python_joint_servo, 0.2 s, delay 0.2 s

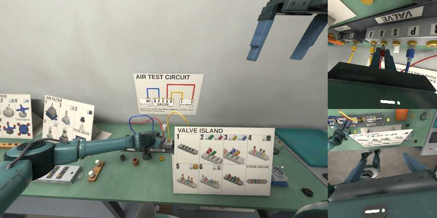R joints -11 139 39 86 -41 109 -154, 365 -311 1401, 0 0 -100, 0 -100 0, 110. L joints 70 20 -101 85 -150 28 -125, 560 -60 929, 55 -56 -62, 71 70 -1, 14. Torso joints 488. Base. Camera 116 -11 1436, 83 -11 -55, -13 -99 0
right.servo_j([-0.183, 2.427, 0.675, 1.493, -0.709, 1.894, -2.684])
right.gripper.move(0.110)
left.servo_j([1.227, 0.344, -1.766, 1.476, -2.621, 0.496, -2.187])
left.gripper.move(0.014)
torso.move(0.488)
base.move(0.000, 0.000, 0.000)

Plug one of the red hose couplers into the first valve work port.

right.servo_j([-0.187, 2.428, 0.675, 1.489, -0.709, 1.894, -2.686])
left.servo_j([1.227, 0.337, -1.778, 1.464, -2.609, 0.496, -2.193])
left.gripper.move(0.000)
